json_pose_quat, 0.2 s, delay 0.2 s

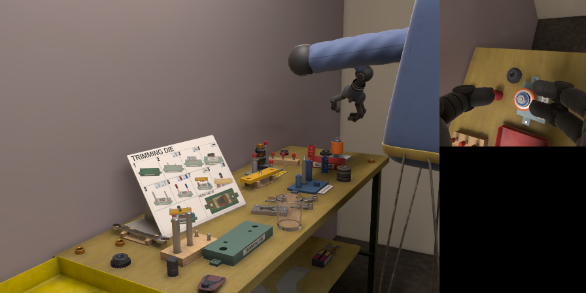R 767 -646 225, 54 -30 -79, -82 -38 -42, 46, tips 0 -35 158, 15 33 160, -15 33 160. Base. Camera -411 1320 573, 71 -67 -22, -69 -72 -3
{"arm": {"position": [0.767, -0.646, 0.225], "rotation": [0.039, -0.766, 0.553, -0.324], "gripper": 0.046, "thumb": [0.000, -0.035, 0.158], "index": [0.015, 0.033, 0.160], "middle": [-0.015, 0.033, 0.160]}, "base": [0.000, 0.000, 0.000]}

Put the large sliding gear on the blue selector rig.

{"arm": {"position": [0.776, -0.648, 0.216], "rotation": [0.038, -0.768, 0.551, -0.324], "gripper": 0.047, "thumb": [0.000, -0.036, 0.159], "index": [0.015, 0.034, 0.160], "middle": [-0.015, 0.034, 0.160]}}
